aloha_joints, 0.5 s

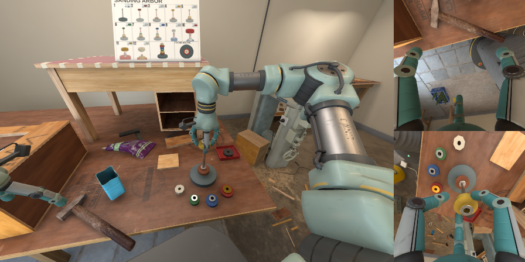R joints 124 45 -113 107 -99 103 -132, 459 -237 969, 0 0 -100, 92 -39 0, 49, tips 0 -30 146, 29 16 147, -30 16 147. L joints 110 56 -85 118 -117 130 -71, 398 269 986, 0 0 -100, 0 -100 0, 142, tips 0 82 147, 71 -41 147, -71 -41 147. Torso joints 245. Base. Head -25 33. Camera 106 -37 1300, 76 -35 -55, -42 -91 0
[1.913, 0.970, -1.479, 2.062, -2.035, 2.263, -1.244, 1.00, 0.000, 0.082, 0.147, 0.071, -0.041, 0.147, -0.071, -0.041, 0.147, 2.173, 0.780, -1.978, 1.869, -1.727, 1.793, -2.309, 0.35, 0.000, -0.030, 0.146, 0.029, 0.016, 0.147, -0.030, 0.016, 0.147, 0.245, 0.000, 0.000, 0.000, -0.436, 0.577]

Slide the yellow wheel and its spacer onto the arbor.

[1.913, 0.970, -1.479, 2.063, -2.035, 2.263, -1.244, 1.00, 0.000, 0.082, 0.147, 0.071, -0.041, 0.147, -0.071, -0.041, 0.147, 2.148, 0.788, -1.979, 1.892, -1.741, 1.767, -2.282, 0.24, 0.000, -0.031, 0.146, 0.016, 0.013, 0.143, -0.016, 0.014, 0.143, 0.245, 0.000, 0.000, 0.000, -0.436, 0.577]
